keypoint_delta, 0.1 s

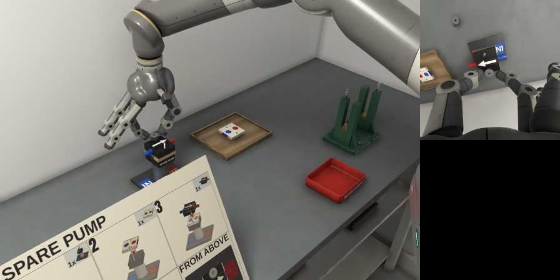R -126 649 969, 0 100 0, -90 0 -43, 24, tips 0 -25 176, 30 120 161, 0 23 178, -30 119 162. Base. Camera 803, 2 57 82, 100 -3 0

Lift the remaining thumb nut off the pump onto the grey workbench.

R501500501499500481499500518t500500500i500504496m500500499r500505496 B500500500
